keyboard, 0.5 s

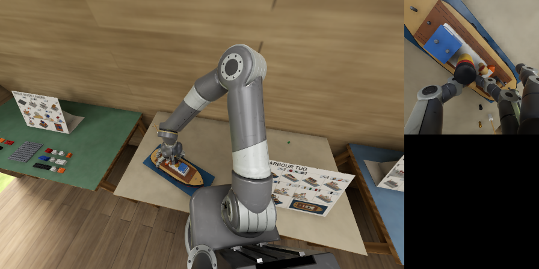R -171 789 376, -8 100 0, -98 -8 -17, 7, tips 0 -17 175, 30 95 176, 0 14 178, -30 95 176. Base. Camera 926, 0 82 57, 100 0 0

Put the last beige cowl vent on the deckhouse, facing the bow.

> f7 x7
